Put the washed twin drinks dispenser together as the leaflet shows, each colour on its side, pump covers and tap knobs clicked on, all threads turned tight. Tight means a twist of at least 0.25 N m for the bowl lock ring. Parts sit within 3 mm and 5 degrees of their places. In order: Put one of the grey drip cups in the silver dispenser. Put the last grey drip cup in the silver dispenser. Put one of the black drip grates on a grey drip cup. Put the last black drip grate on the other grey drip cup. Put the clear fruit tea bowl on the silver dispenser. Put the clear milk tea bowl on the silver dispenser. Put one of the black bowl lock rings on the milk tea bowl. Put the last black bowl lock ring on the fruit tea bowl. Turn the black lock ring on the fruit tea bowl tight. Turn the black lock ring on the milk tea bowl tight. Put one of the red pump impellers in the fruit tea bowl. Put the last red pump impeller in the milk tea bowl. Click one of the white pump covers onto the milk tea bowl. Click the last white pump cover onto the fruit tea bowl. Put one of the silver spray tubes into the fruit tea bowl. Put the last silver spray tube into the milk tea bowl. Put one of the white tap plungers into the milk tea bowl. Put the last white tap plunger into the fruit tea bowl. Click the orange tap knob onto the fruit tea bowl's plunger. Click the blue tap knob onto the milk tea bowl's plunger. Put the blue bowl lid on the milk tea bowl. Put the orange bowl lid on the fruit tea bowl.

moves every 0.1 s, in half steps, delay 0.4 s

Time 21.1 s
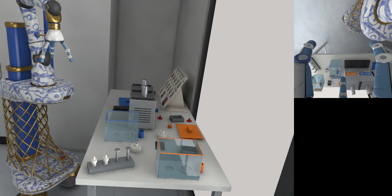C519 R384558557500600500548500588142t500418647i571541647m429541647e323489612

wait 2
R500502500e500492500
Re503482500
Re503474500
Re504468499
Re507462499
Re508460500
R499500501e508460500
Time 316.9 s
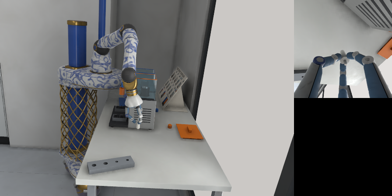C519 R500627531524597503597475503019t500487646i516510647m483510647e475519595

R470474512500496500500
R452460522500494500500
R436446531500490500500
R424436537501490501500
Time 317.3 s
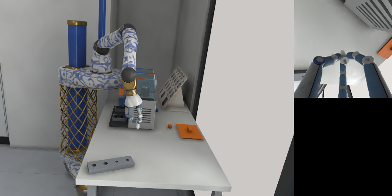C519 R498626532525597503597475503019t500487646i516510647m483510647e474518595

R419430542503490500500
R419426548503490500500i480493490m520493490e460430539
R424424554501492501500e464430549
R434424561501494501500e461432557
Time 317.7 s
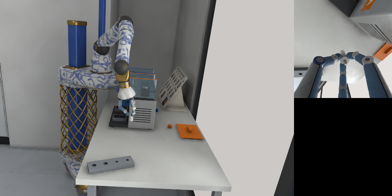C519 R485615538524597504596475509019t500487646i516510647m483510647e468504599

R449426571503500500500e461432569
R466426580503504500500
R483432589503508500500
R496444593503510500500
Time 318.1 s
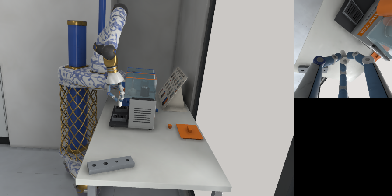C519 R469599549524597505596475515019t500487646i516510647m483510647e458488610

R507462588501510501500
R514480578501510501500
R516494560
R512502541503504500500
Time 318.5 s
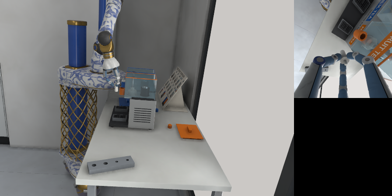C519 R464585568525597503596474509019t500487646i516510647m483510647e448474629

R509506524
R507506513
hold
R500502500
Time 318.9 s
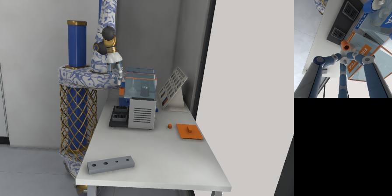C519 R467583581525597502597475504019t500487646i516510647m483510647e439470640

hold
R500500500
hold
hold
